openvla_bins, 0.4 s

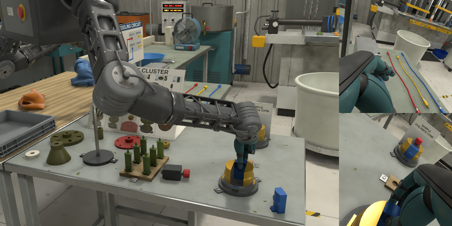R 227 155 1064, 2 92 38, 34 -36 87, 16, tips 15 30 124, 24 61 125, 6 61 125, -10 43 56. L -287 -278 1635, 73 67 -10, -41 33 -85, 96, tips 15 12 123, 21 -106 124, 4 -106 125, -13 -107 122. Camera 580, -1 -94 -34

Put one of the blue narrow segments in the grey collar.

128 125 127 128 128 128 10 126 107 136 130 140 132 129 140 133 128 128 128 128 128 128 128 128 128 255 128 128 128 128 128 128 128 128 128 128 128 128
